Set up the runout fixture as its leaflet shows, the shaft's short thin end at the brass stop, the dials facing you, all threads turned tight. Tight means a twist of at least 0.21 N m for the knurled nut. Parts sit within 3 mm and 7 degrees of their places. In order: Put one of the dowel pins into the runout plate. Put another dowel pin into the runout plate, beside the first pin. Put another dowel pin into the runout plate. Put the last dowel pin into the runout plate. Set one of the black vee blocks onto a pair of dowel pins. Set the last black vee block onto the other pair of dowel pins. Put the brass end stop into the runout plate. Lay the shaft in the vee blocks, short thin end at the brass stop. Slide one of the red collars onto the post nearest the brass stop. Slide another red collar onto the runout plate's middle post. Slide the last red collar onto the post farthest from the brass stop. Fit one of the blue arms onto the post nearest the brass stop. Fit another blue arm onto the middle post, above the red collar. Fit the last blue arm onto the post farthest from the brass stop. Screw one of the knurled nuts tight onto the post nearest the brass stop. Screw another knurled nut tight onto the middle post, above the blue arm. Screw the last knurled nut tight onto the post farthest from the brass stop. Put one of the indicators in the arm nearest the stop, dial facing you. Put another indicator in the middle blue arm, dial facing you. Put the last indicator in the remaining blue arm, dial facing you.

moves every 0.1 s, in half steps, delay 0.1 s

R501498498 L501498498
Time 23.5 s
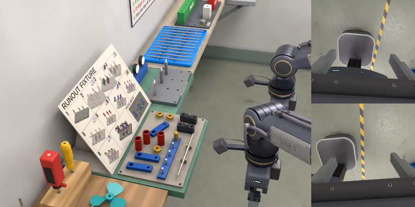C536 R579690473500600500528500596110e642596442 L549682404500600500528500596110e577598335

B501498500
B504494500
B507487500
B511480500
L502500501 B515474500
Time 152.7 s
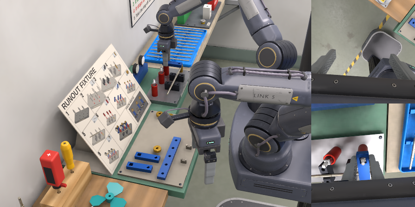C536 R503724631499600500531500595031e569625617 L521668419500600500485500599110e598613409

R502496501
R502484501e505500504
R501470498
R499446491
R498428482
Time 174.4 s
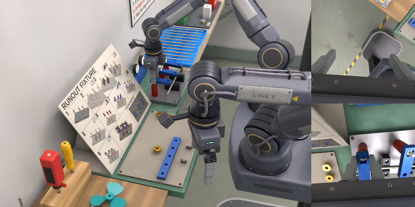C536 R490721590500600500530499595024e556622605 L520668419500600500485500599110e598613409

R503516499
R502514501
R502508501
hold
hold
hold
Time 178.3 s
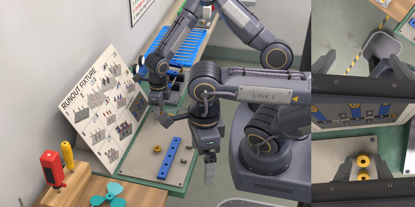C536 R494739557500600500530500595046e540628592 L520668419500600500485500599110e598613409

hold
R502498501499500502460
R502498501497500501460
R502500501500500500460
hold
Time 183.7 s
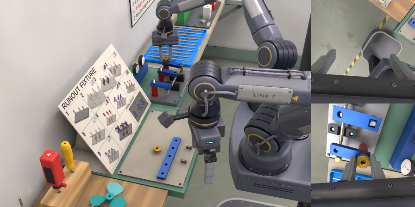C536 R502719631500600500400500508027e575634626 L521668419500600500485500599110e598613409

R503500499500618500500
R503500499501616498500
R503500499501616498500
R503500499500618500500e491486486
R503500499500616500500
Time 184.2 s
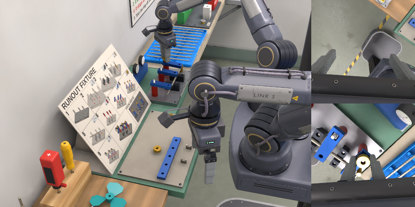C536 R502719631500600500452500588027e572628621 L521668419500600500485500599110e598613409

R504500500500616500500
R504500500500616500500
R504498500500620500500
R504498500500618500500e491488484
R505498498500618500500
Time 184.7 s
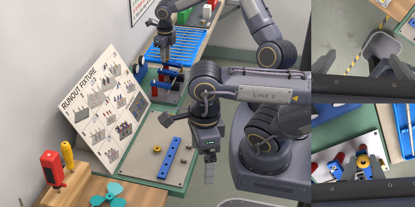C536 R502719631500600500564500577027e569624616 L520668419500600500485500599110e598613409

R505498498500616500500
R503498497500618500500
R503498497500618500500
R503498497500614500500e489490483
R503498497500616500500
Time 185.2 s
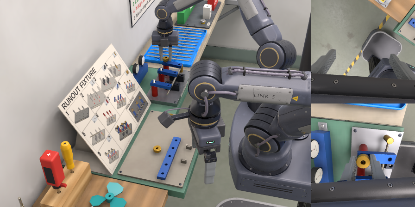C536 R502719631500600500597500477027e566620610 L521668419500600500485500599110e598613409

R503498497500610500510
R503498497500566500500
R503498499500526500500
hold
hold
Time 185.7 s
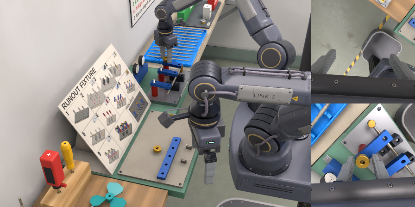C536 R502719631500600500556500417037e564618607 L521668419500600500485500599110e598613409

hold
R501498498500450500500
R501498498500402500500
R503500499500384500500e518512526
R503500499500384500500
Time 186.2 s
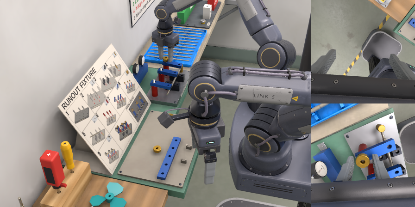C536 R502719631500600500587500451037e565619608 L520668419500600500485500599110e598613409

R502498501500382500500
R502498501498384499500
R503498499498384499500
R501498498500382500500e515516523
R501498498500382500500
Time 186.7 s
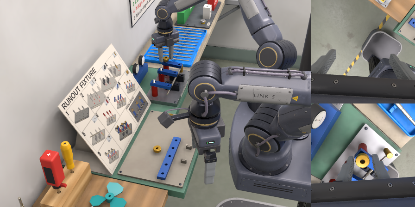C536 R502719631500600500584500554037e568622614 L521668419500600500485500599110e598613409

R502500501500382500500
R502500501500382500500
R503500499500382500500
R501498498500382500500e514520520
R501498498500386500500
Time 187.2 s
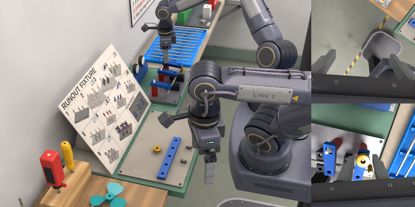C536 R502719631500600500491500600037e572626619 L521668419500600500485500599110e598613409

R502498501500382500500
R503498499500382500500
R503500499500382500500e510522519
R502500501500382500500
R502498501500384500500
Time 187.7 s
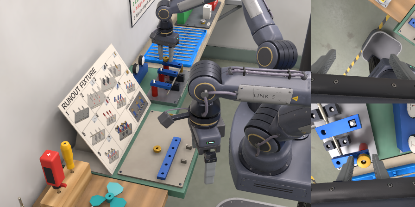C536 R502719631500600500407500538037e575632624 L521668419500600500485500599110e598613409

R501498498500384500500
R501498498500384500500e509524516
R501498498500382500500
R502500501500382500500
R502498501500390500463
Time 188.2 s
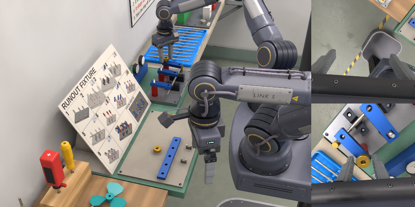C536 R502719631500600500423500436037e577637628 L521668419500600500485500599110e598613409

R503498499500430500500e505516510
R501498498500476500500
hold
R503500499500508500500
R503500499500548500500
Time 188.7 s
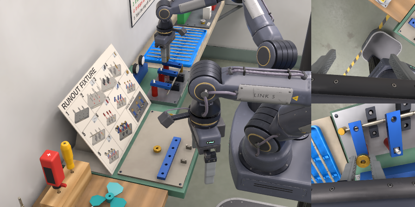C536 R502719631500600500455501411027e578640630 L521668419500600500485500599110e598613409

R503500499500592500500
R503500499500614500500
R503500499500618500500e494482487
R503500499500616500500
R503500499500616500500
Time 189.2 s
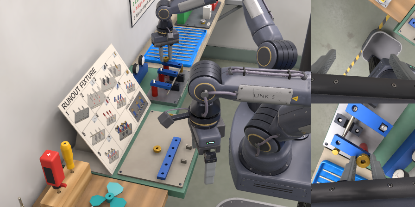C536 R502719631500600500403500478027e576636627 L521668419500600500485500599110e598613409

R503500499500618500500e492480486
R503500499500618500500
R503500499500620500500
R503500499500618500500e491484484
R503500499500618500500
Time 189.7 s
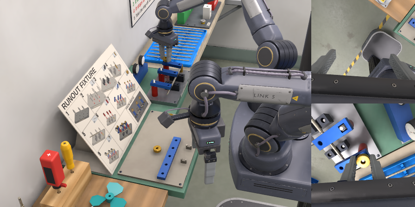C536 R502719631500600500436500577027e574630623 L521668419500600500485500599110e598613409

R503500499501616498500
R503500499501618498500
R503500499500616500500e491484486
R503500499500616500500
R503500497500616500500
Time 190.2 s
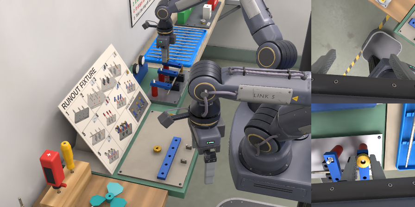C536 R502719631500600500539500592027e571626618 L520668419500600500485500599110e598613409

R503500497501616498500e490488481
R503500497501616498500
R503500497500618500500
R503500497500618500500
R503500497501616498500
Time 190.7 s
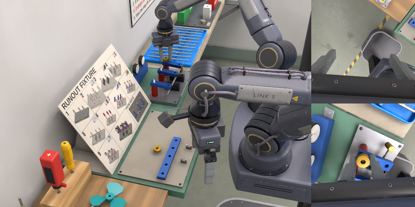C536 R502719631500600500600500508027e568622613 L520668419500600500485500599110e598613409

R503500497501618498500e488490482
R503500497500616500500
R503500497500608500510
R503500499500568500500
R503500499500526500500
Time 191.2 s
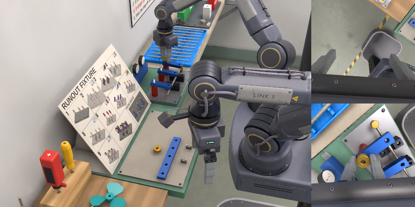C536 R502719631500600500559500419027e564619608 L520668419500600500485500599110e598613409

hold
R501498498
hold
hold
hold
R502498501500452500500
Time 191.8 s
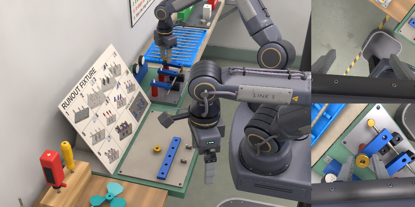C536 R502719631500600500555500416037e563618607 L521668419500600500485500599110e598613409

R502498501500402500500
R503498499500382500500e516512525
R503500499500386500500
R502500501498382499500
R502498501498384499500
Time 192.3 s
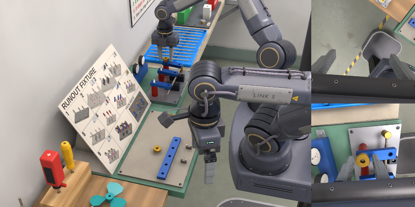C536 R502719631500600500598500481037e566620611 L521668419500600500485500599110e598613409

R501498498500384500500
R503498499500386500500e515516523
R503500499500382500500
R502500501500384500500
R501498498500384500500
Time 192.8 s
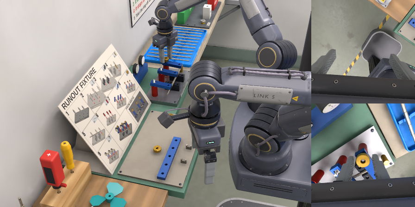C536 R502719631500600500571500571037e570624617 L521668419500600500485500599110e598613409

R503498499500384500500
R503498499500384500500e513522522
R503500499498384499500
R502500501500384500500
R500498500500384500500
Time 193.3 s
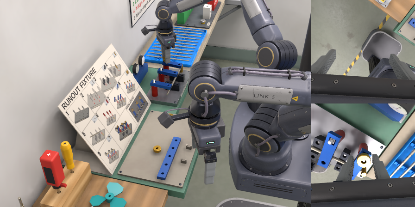C536 R502719631500600500460500592037e573629622 L521668419500600500485500599110e598613409

R501498498500384500500
R502498501500382500500e512522520
R503498499500382500500
R503500499500382500500
R501500498500384500500
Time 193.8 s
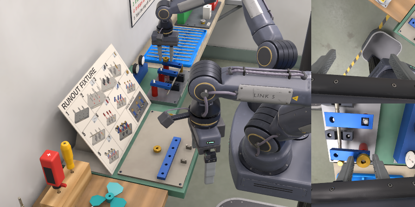C536 R502719631500600500400500506037e576634626 L521668419500600500485500599110e598613409

R501498498498384499500e509526516
R502498501500384500500
R502498501499390502463
R502498501499432502500
R503498499500474500500
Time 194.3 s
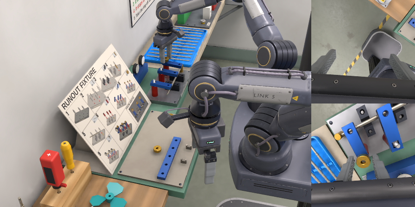C536 R502719631500600500446500416037e577640630 L521668419500600500485500599110e598613409

hold
hold
hold
R503500499500508500500
R503500499500550500500
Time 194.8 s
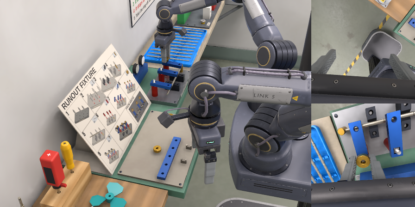C536 R502719631500600500456500410027e578640630 L521668419500600500485500599110e598613409

R503500499500594500500e495488492
R503500499500612500500
R503500499500616500500
R503500499500614500500e492482488
R503500499500616500500
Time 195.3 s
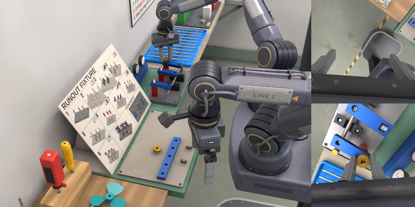C536 R502719631500600500402500478027e576636627 L521668419500600500485500599110e598613409

R503500499500618500500
R503500499500616500500
R503500499500616500500e491484486
R503500499500618500500
R503500499500618500500
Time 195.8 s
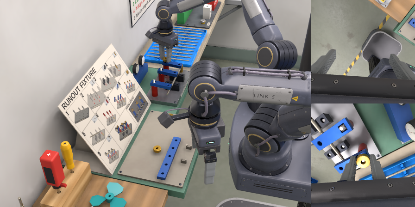C536 R502719631500600500435500576027e574631623 L521668419500600500485500599110e598613409

R504500500500618500500
R504500500500618500500e491486486
R504500500500616500500
R503500497500616500500
R503500497501616498500
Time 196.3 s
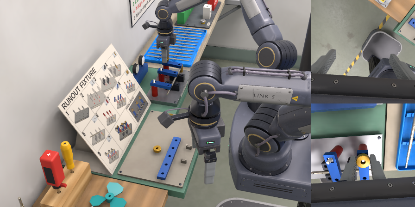C536 R502719631500600500538500592027e571626619 L520668419500600500485500599110e598613409

R503500497498618499500
R503500497500616500500e489488485
R503500497500618500500
R503500497500618500500
R503500497500618500500
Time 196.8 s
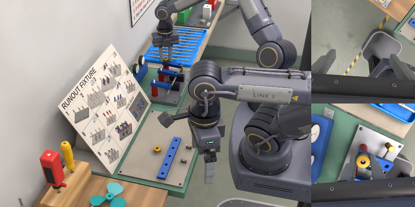C536 R502720631500600500598500519027e568622613 L521668419500600500485500599110e598613409

R503500497500616500500
R503500497500616500500e488492482
R503500497500606500510
R503500497500568500500
hold
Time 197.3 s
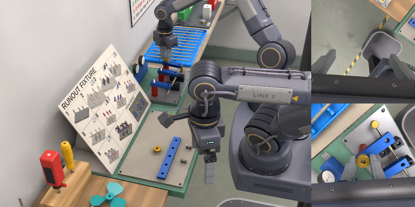C536 R502720631500600500559500419027e564619608 L520668419500600500485500599110e598613409

hold
R501498498500500500500
R500498500
hold
hold
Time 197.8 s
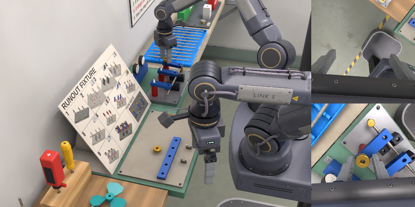C536 R502720631500600500555500416037e563619607 L521668419500600500485500599110e598613409

hold
R502498501500450500500
R502498501500402500500
R503498499500384500500
R503498499500384500500e518514526
R501498498498384499500
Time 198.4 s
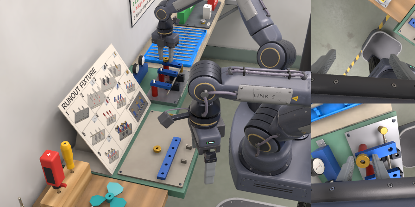C536 R502720631500600500592500460037e565620610 L521668419500600500485500599110e598613409

R502500501498386499500
R502500501499382502500
R503498499500382500500
R501498498500384500500
R501498498500382500500e513520522
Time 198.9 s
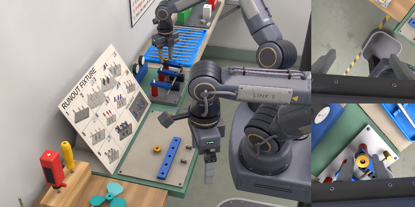C536 R502720631500600500578500562037e569623615 L521668419500600500485500599110e598613409

R502498501500384500500
R502500501500382500500
R502500501500382500500
R503498499500384500500e512518520
R503498499500382500500
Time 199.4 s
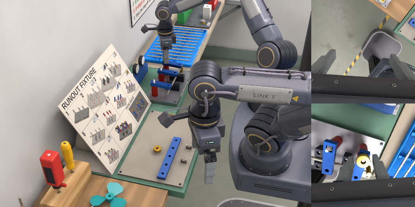C536 R502720631500600500492500600037e572628620 L521668419500600500485500599110e598613409

R503500499500386500500
R501500498500384500500
R501498498500384500500e510524519
R502498501500382500500
R502498501500382500500
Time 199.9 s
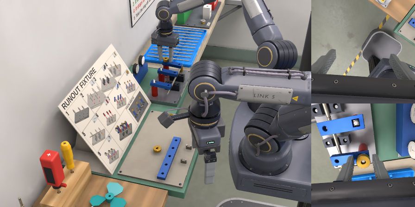C536 R502720631500600500404500528037e575633625 L521668419500600500485500599110e598613409

R503498499500382500500
R503500499500382500500e509524516
R502500501500384500500
R500498500500392500463
R501498498500432500500
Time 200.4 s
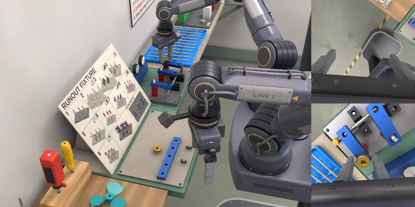C536 R502720631500600500431500427037e577639629 L521668419500600500485500599110e598613409

hold
R503498499
hold
hold
R503498499499508502500
